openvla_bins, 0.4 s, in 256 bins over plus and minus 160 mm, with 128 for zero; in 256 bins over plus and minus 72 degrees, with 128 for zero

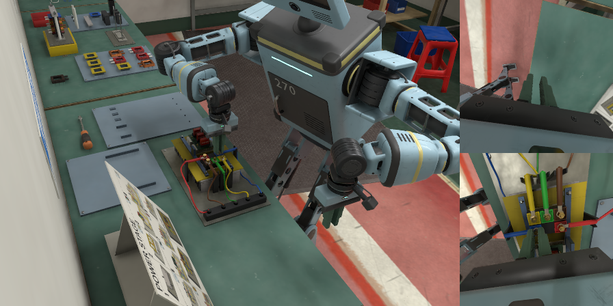R -37 -14 1352, -4 79 61, -87 27 -41, 9. L 259 176 1045, -4 79 61, -91 22 -35, 15. Base. Camera 911, 3 -79 -61

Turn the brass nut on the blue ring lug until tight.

128 128 129 124 201 183 0 128 128 128 128 128 128 35 128 128 128
